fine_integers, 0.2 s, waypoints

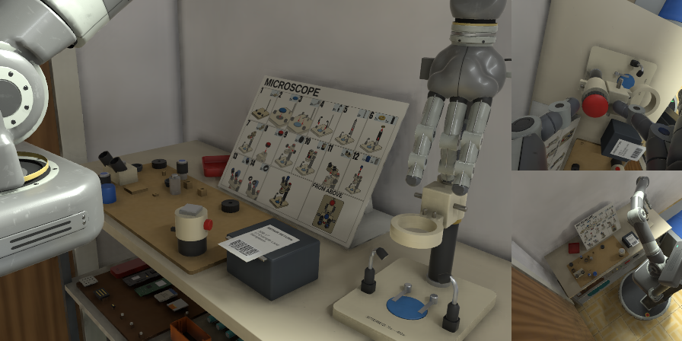R 587 -359 225, 0 0 -100, -98 -19 0, 48, tips 0 -38 176, 30 117 164, 0 34 178, -30 117 164. Base. Camera -163 -633 473, 70 63 -34, 67 -74 1
58664,-35851,22547,24235,-19967,-42,4826,0,-3772,17566,3034,11664,16372,0,3384,17829,-3034,11655,16352,0,0,0

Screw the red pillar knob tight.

58713,-35986,22661,28172,-13862,-22,4730,0,-3629,17566,3034,12327,15791,0,3460,17820,-3034,12358,15824,0,0,-1
